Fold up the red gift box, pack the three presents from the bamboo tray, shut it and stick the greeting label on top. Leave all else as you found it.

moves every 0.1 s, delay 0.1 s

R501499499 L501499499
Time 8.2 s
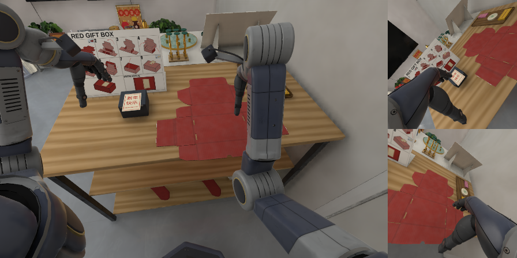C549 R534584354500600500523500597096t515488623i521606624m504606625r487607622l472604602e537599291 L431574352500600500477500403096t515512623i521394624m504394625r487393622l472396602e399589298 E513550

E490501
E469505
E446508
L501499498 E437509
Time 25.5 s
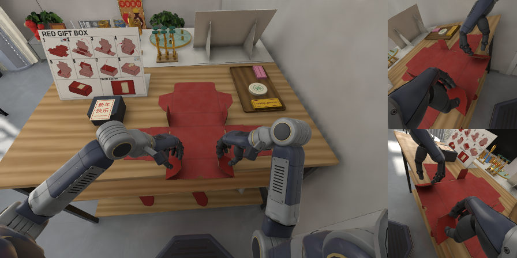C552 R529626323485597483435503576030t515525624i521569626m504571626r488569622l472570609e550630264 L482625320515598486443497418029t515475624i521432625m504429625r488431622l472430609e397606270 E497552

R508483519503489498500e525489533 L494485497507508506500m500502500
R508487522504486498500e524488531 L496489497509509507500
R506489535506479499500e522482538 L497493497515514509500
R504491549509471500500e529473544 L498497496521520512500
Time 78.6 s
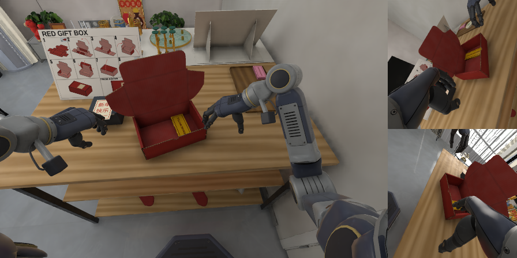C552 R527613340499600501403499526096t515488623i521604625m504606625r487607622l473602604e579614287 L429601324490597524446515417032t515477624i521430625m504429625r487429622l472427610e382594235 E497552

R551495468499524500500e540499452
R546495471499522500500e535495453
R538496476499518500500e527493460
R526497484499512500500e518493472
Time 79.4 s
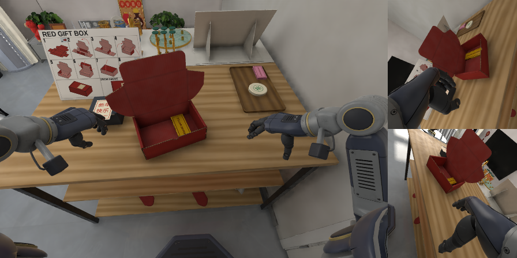C552 R555610323499600500426499567096t515488623i521604625m504607625r487607622l473602604e600613259 L429601324490597524446515417032t515477624i521430625m504429625r487429622l472427610e382594236 E497552

B500499502
B501497509
B502493521
B503488532
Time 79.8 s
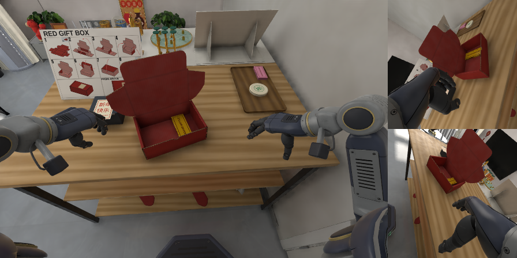C552 R555610323500600500426500567096t515488623i521604625m504607625r487607622l473602603e601613260 L429601324490597524446515417032t515477624i521430625m504429625r487429622l472427610e382594235 E497552

B505484543
Rl499502499 B506482552
B507479560
B507476567
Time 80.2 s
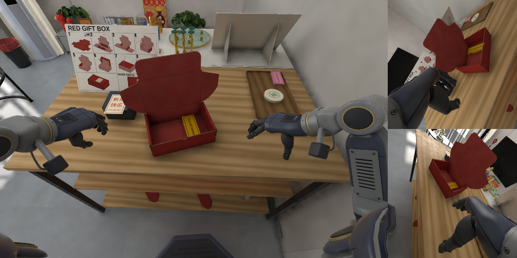C552 R555610323500600500426500567096t515488623i521604625m504607625r487607622l473603603e600613259 L429601324490597524446515417032t515477624i521430625m504429625r487429622l472427610e382594236 E497552

B508474572
B509474576
B509473578
B509473578
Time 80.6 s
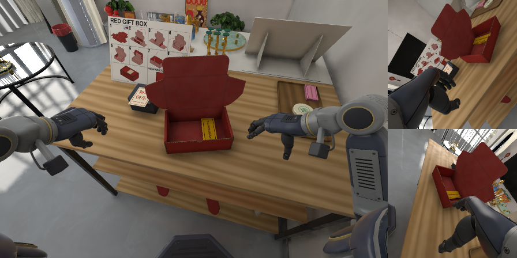C552 R555610323500600500426500567096t515488623i521604625m504607625r487607622l472604602e601613263 L429601324490597524446515417032t515477624i521430625m504429625r487429622l472427610e383594233 E497552

B509473576
B509475573
B508476567
B507479561
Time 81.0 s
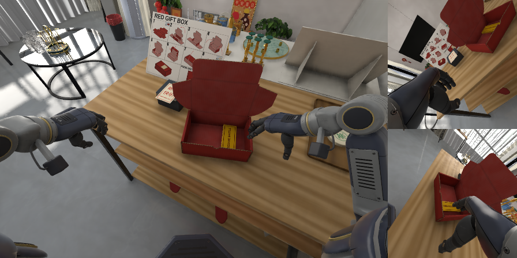C552 R555610323500600500426500567096t515488623i521604625m504607625r487607622l472604602e600613259 L429601324490597524446515417032t515477624i521430625m504429625r487429622l472427610e381594236 E497552

B505481553
B504485544
B503488533
B503492522
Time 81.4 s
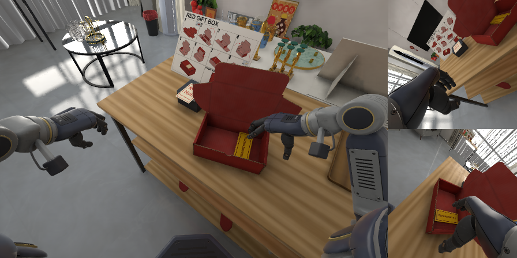C552 R555610323500600500426500567096t515488623i521604625m504607625r487607622l472604602e600613260 L429601324490597524446515417032t515477624i521430625m504429625r487429622l472427610e382594235 E497552

B501496510
hold
hold
hold
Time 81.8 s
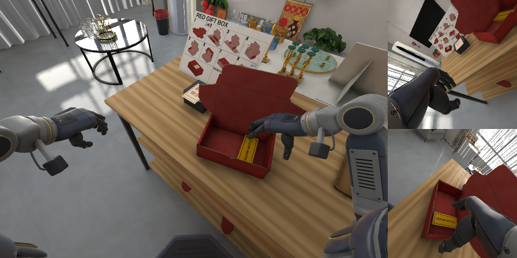C552 R555610323500600500426500567096t515488623i521604625m504607625r487607622l472604602e600613258 L429601324490597524446515417032t515477624i521430625m504429625r487429622l472427610e381594235 E497552

hold
hold
hold
hold
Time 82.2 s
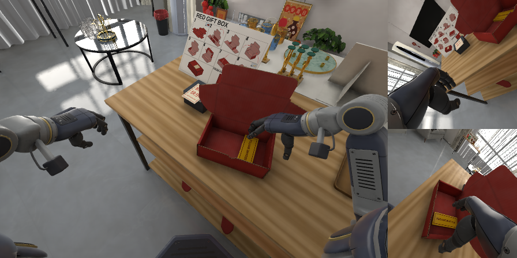C552 R555610323500600500426500567096t515488623i521604625m504607625r487607622l472604602e600613259 L429601324490597524446515417032t515477624i521430625m504429625r487429622l472427610e382594236 E497552

hold
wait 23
R514500496500501500500t500501501i499500500m500498500r500498500l500499500
R530501493500502500500t501500500i500501499m500500501r500500499l500501500e505499481
R545502491500502500500m500500501e507497474
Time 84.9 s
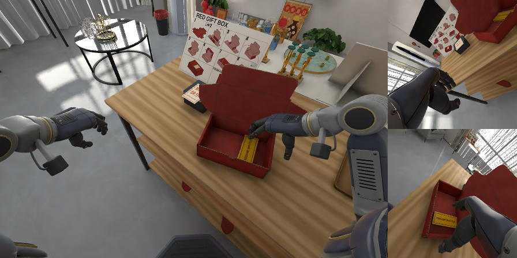C552 R560610322500600500426500568096t515488623i521604625m504606625r487606622l472603603e601613255 L429601324490597524446515417032t515477624i521430625m504429625r487429622l472427610e382594236 E497552

R555503490500503500500t500499500m500501500r500501500e505498474
R559503489500504500500t500499500e504498477
R559503488500504500500e505496480
R559504489500505499500e506494483
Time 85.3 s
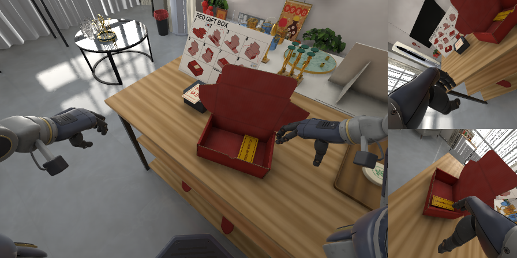C552 R580611318499600500429499571096t515487623i521601626m504606625r487607622l472605602e602612247 L429601324490597524446515417032t515477624i521430625m504429625r487429622l472427610e381594236 E497552

R559505491500507499500e506493487
R559506495500512499500e506492490
R559507497500516500500e506493492
R559508499500518499500e507493494
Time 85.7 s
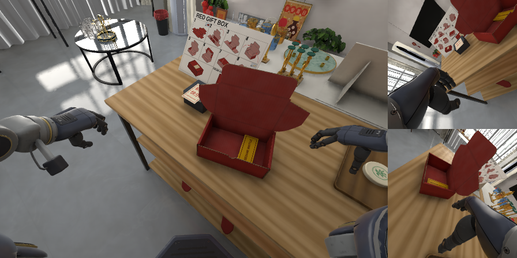C552 R606614315499600500438499579096t515488623i521601626m504607625r487607622l472605602e605609240 L429601324490597524446515417032t515477624i521430625m504429625r487429622l472427610e381594236 E497552

R559509500500519499500e507492496
R559508500500520499500e508490499
R559509500500520499500e508490501
R558509500500520499500e510489503
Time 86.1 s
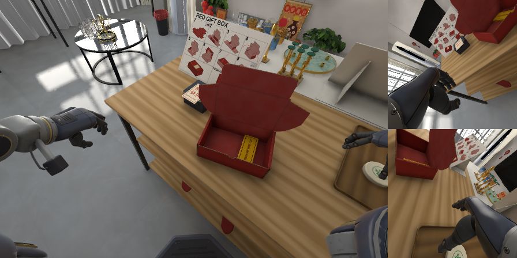C552 R635618315499600500466500594096t515488623i521601626m504607625r487607622l472605602e609605239 L429601324490597524446515417032t515477624i521430625m504429625r487429622l472427610e381594236 E497552

R556510501500519499500e510488505
R546513501500516499500
R533517500500512499500
R518519500
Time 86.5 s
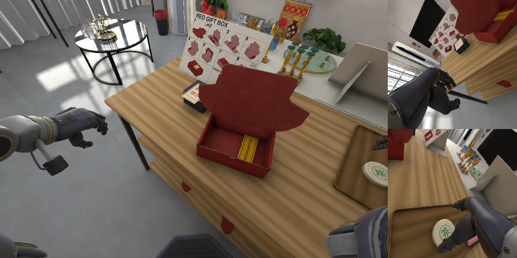C552 R655623315499600500489500599096t515488623i521601626m504607625r487607622l472605602e612601240 L429601324490597524446515417032t515477624i521430625m504429625r487429622l472427610e381594236 E497552

R506517501501502499500
R500509500
R499502500
hold
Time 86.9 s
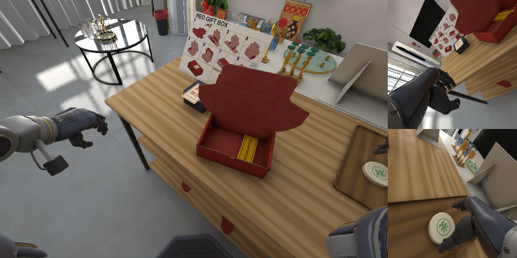C552 R660630315500600500495500600096t515488623i521601626m504607625r487607622l472605602e611602241 L429601324490597524446515417032t515477624i521430625m504429625r487429622l472427610e381594236 E497552

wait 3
R499499499
hold
hold
R499508499t500502501i500503499m500498500r500498500l500498501
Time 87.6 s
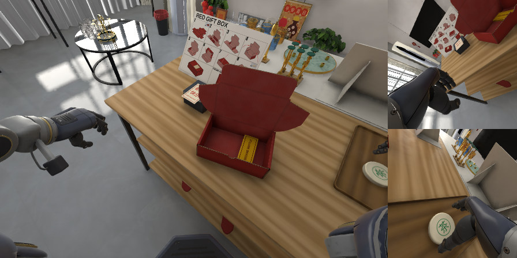C552 R660630315500600500494500600096t515488623i521601626m504607625r487607622l472605602e611602241 L429601324490597524446515417032t515477624i521430625m504429625r487429622l472427610e381594236 E497552

R498517499t500501500i500505499m500499500r500500499l500499500
R499521500t500499500m500501500
R500520500t500499500m500501500r500501500l500501500
R499516499
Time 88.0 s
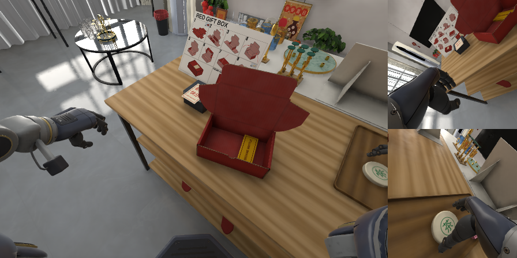C552 R660638315500600500494500600096t515488623i521605624m504607625r487607621l472604602e608605242 L429601324490597524446515417032t515477624i521430625m504429625r487429622l472427610e381594236 E497552

R499512499t500506501i500493501m500496500r500494500l500492504
R499507499t500504501i500490501m500495500r500495500l500496502
R500503500t500508501m500495500r500495500
Rt500502500i500494500m500495500r500495500l500500501
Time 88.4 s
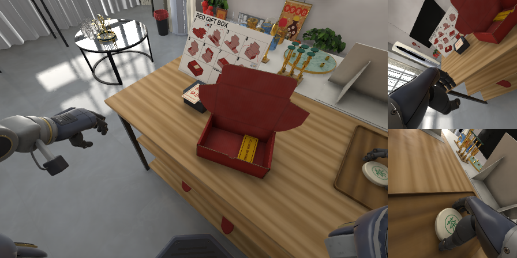C552 R660642315500600500494500600092t515492624i521596625m504602625r488602621l472600604e607607242 L429601324490597524446515417032t515477624i521430625m504429625r487429622l472427610e381594236 E497552

Ri500494500m500495500r500495500l501492504
R499499499i500498500m500495500r500495500l501500500
Rm500495500r500495500l500496502
Rt500501501m500495500r500495500l500495502
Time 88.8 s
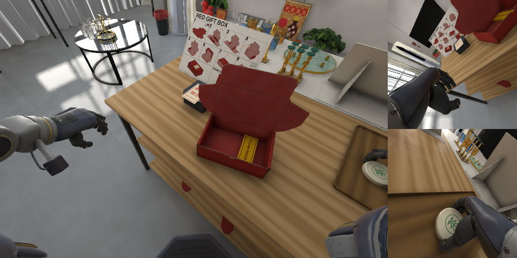C552 R660642315500600500494500600089t515492623i521594625m504597625r488596621l473596606e607607242 L429601324490597524446515417032t515477624i521430625m504429625r487429622l472427610e381594236 E497552

Rm500495500r500495500l500495502
Rt500510502i500495501m500499500r500495500l500496502
Rt500519502i500491501m500498500
Rt501527502i500487501m500496500
Rt500526501i499486500m500493500r500496500
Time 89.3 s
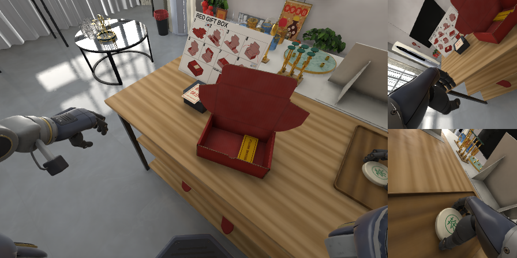C552 R660642315500600500494500600085t516495624i521594625m504596625r487591621l473590609e607607242 L429601324490597524446515417032t515477624i521430625m504429625r487429622l472427610e381594236 E497552

R500498499
R499491499
R498482499i500486501e505494496
R493471500
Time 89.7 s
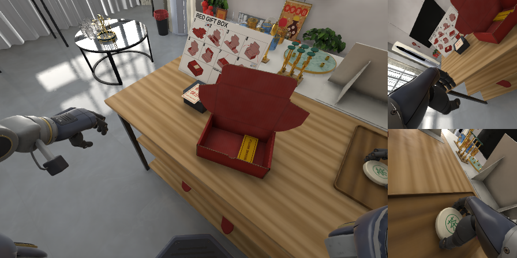C552 R660639315500600500494500600084t516495624i521593625m504595625r487591621l473590609e608606241 L429601324490597524446515417032t515477624i521430625m504429625r487429622l472427610e381594236 E497552

R485463500
R474461500500496500500
R465465500499489500500
R458475499499482500500t499524502
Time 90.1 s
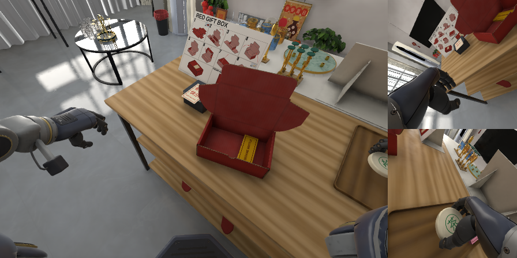C552 R649623316500600500487500599084t516495624i521594625m504595625r487591621l472590609e609604240 L429601324490597524446515417032t515477624i521430625m504429625r487429622l472427610e381594236 E497552

R454484499500476500500e500500498
R451489498500473501500e500500499
R451490498500471501500e500500503
R450491499500471501500e500500507
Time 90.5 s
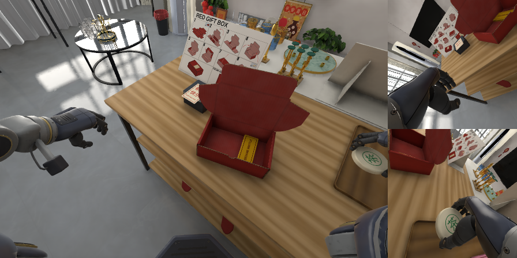C552 R629618315501600500451500587084t515495624i521593625m504595625r487591621l472590609e609605240 L429601324490597524446515417032t515477624i521430625m504429625r487429622l472427610e381594236 E497552

R450491499500471501500e501500509
R450491499500471501500e502500511
R451491500500472501500e505495509
R449492504500477500500e506492509
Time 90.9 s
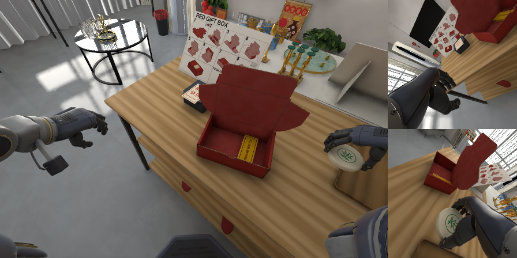C552 R608614315500600500419500559084t515495624i521593625m504595625r487591621l472590609e610604243 L429601324490597524446515417032t515477624i521430625m504429625r487429622l472427610e381594236 E497552

R448494509500483500500e507491509
R447498516500490501500e507492513
R446500521500495501500e502497520
R445500522500497501500e497501527
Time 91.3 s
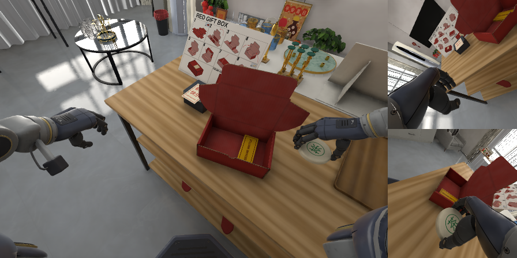C552 R585613322501600500410501544084t515495624i521593625m504595625r487591621l472590609e612601249 L429601324490597524446515417032t515477624i521430625m504429625r487429622l472427610e381594236 E497552

R445500523500498501500e495502530
R446501523501498501500e495500533
R446500522501498501500t499524501r501495500e494498535
R446500522
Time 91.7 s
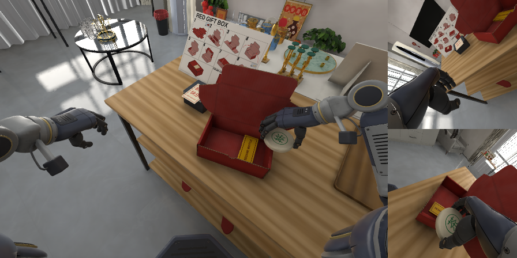C552 R564613331500600499409501541084t515495624i521593625m504595625r487591621l472590609e611601260 L429601324490597524446515417032t515477624i521430625m504429625r487429622l472427610e382594236 E497552

R447500523501498500500
R448502523e481499540
R452505522501499501500
R462514518501499501500
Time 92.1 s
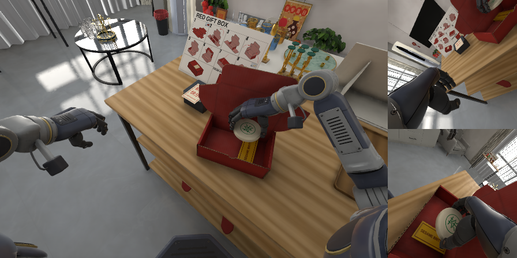C552 R541614341500600499408501539084t515495624i521593625m504595625r488591621l472590609e605600277 L429601324490597524446515417032t515477624i521430625m504429625r487429622l472427610e382594235 E497552

R475523513
R487531508
R495535505
R499535502e494513490
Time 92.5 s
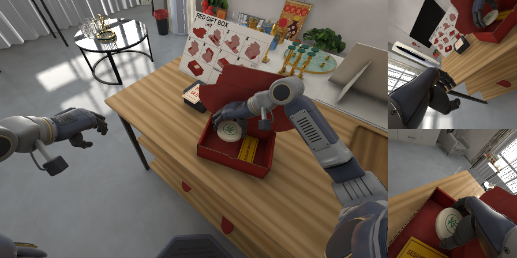C552 R531627347500600500407500538084t515495624i521593625m504595625r488591621l472590609e597605282 L429601324490597524446515417032t515477624i521430625m504429625r487429622l472427610e382594235 E497552

R500533500500500500500
R501527499
R501521499
R501515499
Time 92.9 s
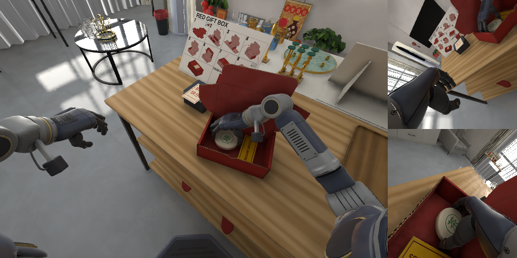C552 R531640347500600500407500538084t515495624i521593625m504595625r488591621l472590609e595610277 L429601324490597524446515417032t515477624i521430625m504429625r487429622l472427610e382594235 E497552

R500509499
R500504499
hold
hold
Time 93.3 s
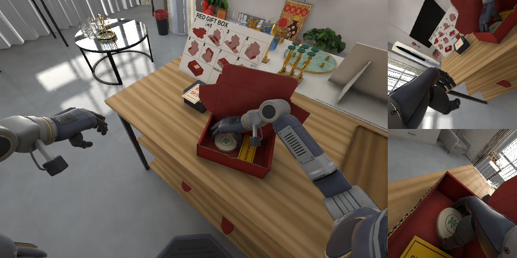C552 R531642347500600500407500538085t515494624i521593625m504595625r487591621l472590609e595611276 L429601324490597524446515417032t515477624i521430625m504429625r487429622l472427610e382594235 E497552

Rt500512501i499493500m500497500r500498500
Rt500499500i500499500m500499500r500499500
Rt500499500i500502500m500502500r500502500l500502500
Rt500498500i500503500m500503500r500503500l500503499
Rt500498500i500504500m500504500r500505500l500504499
Rt500495499i500509500m500508500r500509500l500508497
Rt500495499m500508500r500508500l500508496
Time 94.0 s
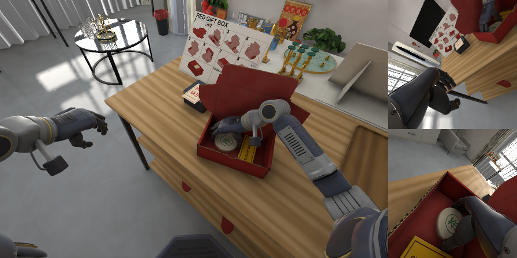C552 R531642347500600500407500538090t515492624i521596625m504598625r487594621l473593608e595611276 L429601324490597524446515417032t515477624i521430625m504429625r487429622l472427610e382594235 E497552

Rt500496499m500507500r500507500
Rm500503500r500504500l499507497
Rm500499500
R501498499t501500500i500501500
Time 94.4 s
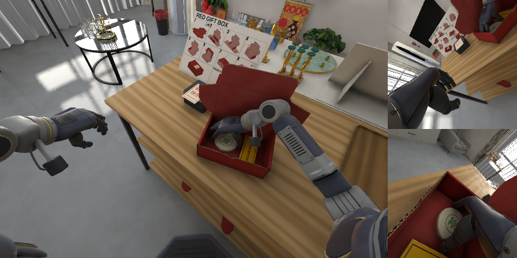C552 R531642347500600500407500538096t515487623i521603625m504606625r487604621l473599605e595611276 L429601324490597524446515417032t515477624i521430625m504429625r487429622l472427610e382594235 E497552

R501496499
R500489499
R500480499
R500468498t500506502i500498501r500496500l500498501
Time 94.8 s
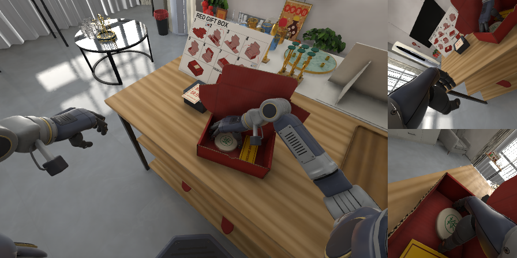C552 R531639347500600500407500538096t516488623i521603625m504604625r487604621l472601604e595609278 L429601324490597524446515417032t515477624i521430625m504429625r487429622l472427610e382594235 E497552

R500458496t500512503i499495501m500498500e510482515
R507456492t499506501i500496500m500497500e513481510
R518461487t500505501i499500500m500499500e514486500
R533472482500501500500t500509501i500501500m500497500r500498500l499500500e516493485
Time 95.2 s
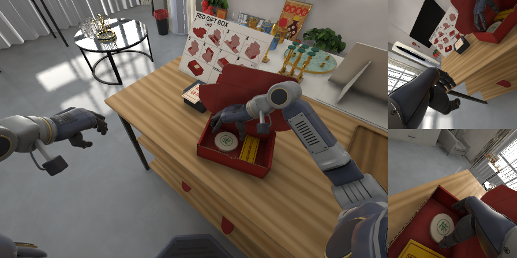C552 R532624345500600500407500538088t515497625i521597627m504603625r487600621l473598606e599603282 L429601324490597524446515417032t515477624i521430625m504429625r487429622l472427610e382594235 E497552

R548485478500502500500t500504499i500501498m500493500r500492500l500495502e518500470
R557493475500502500500t500507499i500494499m500488500r500489500e516504461
R559495473499502500500i500493499m500488500r500494500l500495502e513505459
R559496473499502500500i500497499m500495500r500496500e511502461
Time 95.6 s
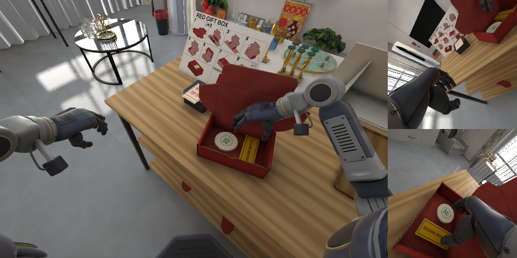C552 R554616335500600501409500540076t515503625i521594626m504593625r487591621l473591608e607604265 L429601324490597524446515417032t515477624i521430625m504429625r487429622l472427610e382594235 E497552

R560496474499502500500i500497500m500497500r500498500e509500464
R560496474499502500500t500505500i500499500e508498467
R560496474500502500500t500513500i500494501m500496500e507496470
R560497476500504499500t500502500i500499500m500499500e506495473
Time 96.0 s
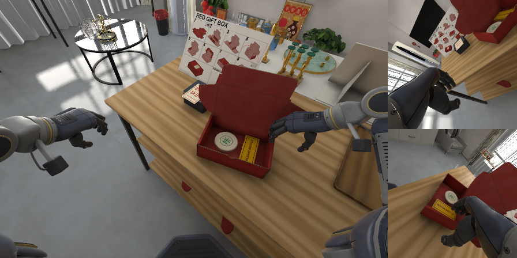C552 R576614325500600500410500543069t515506624i521590626m504589625r487589621l473590609e610604253 L429601324490597524446515417032t515477624i521430625m504429625r487429622l472427610e382594236 E497552

R558497478500507499500t500496500i501499500e505494476
R553499484500513500500e502496478
R548501492502522500500e497501480
R544503498502530500500e493506482
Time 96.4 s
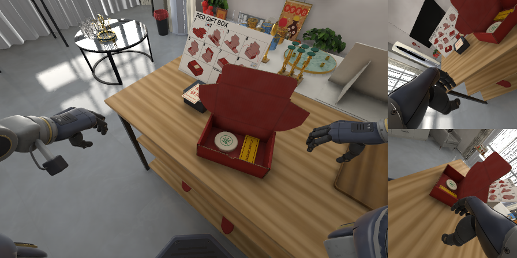C552 R603613316499600501418499557067t515506625i521588626m504588625r487589621l473590609e611602240 L429601324490597524446515417032t515477624i521430625m504429625r487429622l472427610e381594236 E497552

R542504501503534500500e492508484
R541504502503535500500e490510487
R540503503503536500500e485517499
R540503503503536500500e480523511
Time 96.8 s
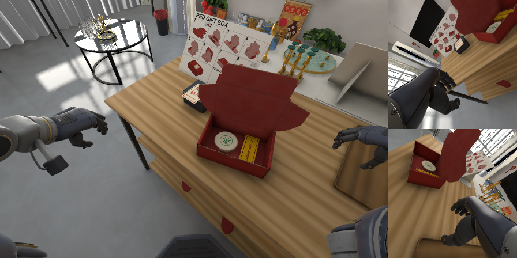C552 R620614317500600505450496587068t515506624i521588626m504588625r487589621l473590609e608605235 L429601324490597524446515417032t515477624i521430625m504429625r487429622l472427610e381594236 E497552

R540504503504536499500e478524518
R539504504504536499500e479521521
R539504503503536500500e482517522
R539505503503536500500e488510517
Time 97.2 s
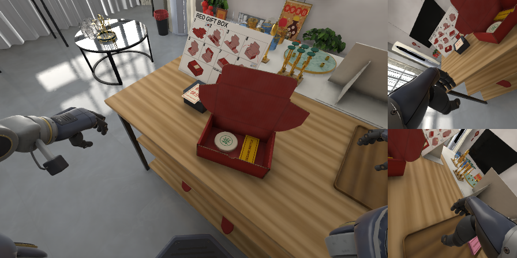C552 R638616319504600509503491600068t515506624i521588626m504588625r487589621l473590609e599614242 L429601324490597524446515417032t515477624i521430625m504429625r487429622l472427610e381594236 E497552

R539505503503536500500
R537504504504536500500
R533504505504536500500
R529504506505535501500
